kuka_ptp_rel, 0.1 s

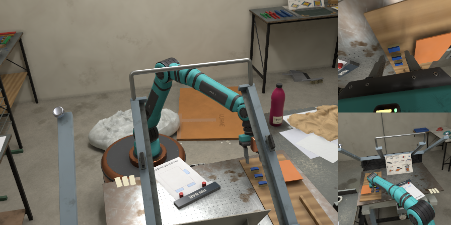R joints 0 22 77 -14 60 38, 959 -47 67, 34 -22 -91, 54 84 0, 54. Base. Camera 1736 -1172 1090, -67 55 -49, 66 75 -6

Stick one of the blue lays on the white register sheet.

PTP_REL {A1 0.10, A2 0.30, A3 0.12, A4 -0.03, A5 -0.44, A6 0.01}
